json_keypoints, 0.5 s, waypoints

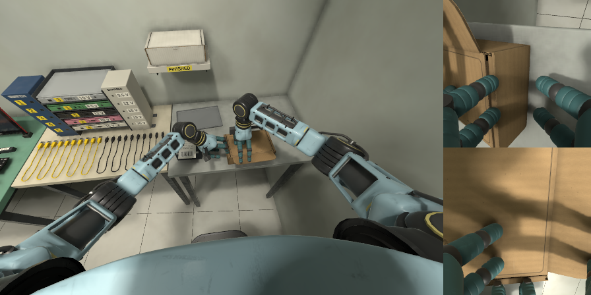R 494 -139 885, -9 -1 -100, -99 -4 10, 83, tips 18 -21 132, 19 78 125, -19 79 125, -19 -21 128. L 495 -53 860, 3 -61 -79, -3 79 -61, 34, tips 18 25 131, 19 -25 131, -19 -25 131, -19 25 131. Base. Head -7 57. Camera 119 -8 1480, 54 -6 -84, -12 -99 0
{"right": {"points": [505.4, -137.8, 1004.5, 545.3, -137.5, 880.2, 442.7, -141.3, 890.0], "thumb": [17.6, -21.2, 132.5], "index": [18.6, 78.1, 124.9], "middle": [-18.6, 79.3, 124.9], "ring": [-18.6, -21.4, 128.0]}, "left": {"points": [491.3, 20.8, 955.3, 494.2, -31.0, 843.7, 495.9, -74.1, 877.0], "thumb": [18.1, 25.3, 131.3], "index": [18.6, -25.3, 131.1], "middle": [-18.6, -25.1, 131.0], "ring": [-18.6, 24.9, 131.1]}, "base": [0.0, 0.0, 0.000], "head": [-0.117, 1.001]}

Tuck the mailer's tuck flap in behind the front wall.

{"right": {"points": [440.3, -141.3, 989.9, 528.2, -138.3, 894.6, 436.1, -141.4, 860.3], "thumb": [18.6, -17.9, 132.1], "index": [18.6, 75.2, 127.9], "middle": [-18.6, 70.8, 130.0], "ring": [-18.6, -21.6, 128.5]}, "left": {"points": [490.2, 18.4, 947.5, 493.5, -36.0, 838.8, 495.0, -67.9, 861.9], "thumb": [18.1, 25.5, 131.4], "index": [18.6, -7.3, 127.1], "middle": [-18.6, -16.3, 129.3], "ring": [-18.6, 24.6, 131.3]}, "base": [0.3, 0.0, 0.000]}
